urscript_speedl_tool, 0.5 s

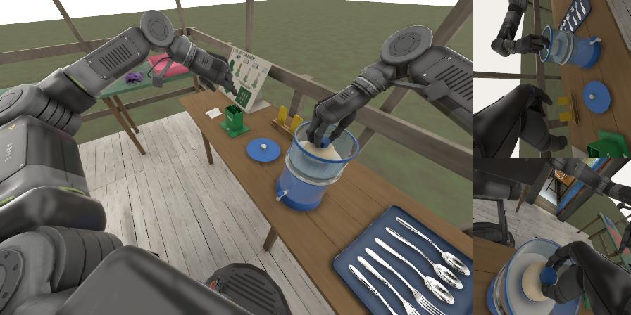R 233 302 328, 0 100 0, -98 0 -22, 27, tips 15 24 125, 24 66 126, 7 66 125, -10 40 63, -21 40 56. L -49 243 516, 27 80 54, -90 0 44, 45, tips 15 -6 125, 15 -87 126, 6 -44 74, -10 -41 65, -22 -39 60. Base. Head 24 45. Camera 575, -2 75 66, 100 2 0

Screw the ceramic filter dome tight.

speedl(in_tool([0.000, 0.000, 0.002, 0.00, 0.01, 1.41]), a=5) # right
rq_move(222) # right
set_thumb([0.000, 0.000, 0.000]) # right
set_index([0.000, 0.000, 0.000]) # right
set_middle([0.000, 0.000, 0.000]) # right
set_ring([0.000, 0.002, -0.008]) # right
set_little([-0.002, 0.001, -0.007]) # right
speedl(in_tool([0.000, 0.000, 0.000, 0.00, 0.00, 0.00]), a=5) # left
rq_move(137) # left
set_thumb([0.000, 0.000, 0.000]) # left
set_index([0.000, 0.000, 0.000]) # left
set_middle([0.000, 0.000, 0.000]) # left
set_ring([0.000, 0.000, 0.000]) # left
set_little([0.000, 0.000, 0.000]) # left
set_base([0.000, 0.000, 0.000])
set_head([0.00, 0.00])
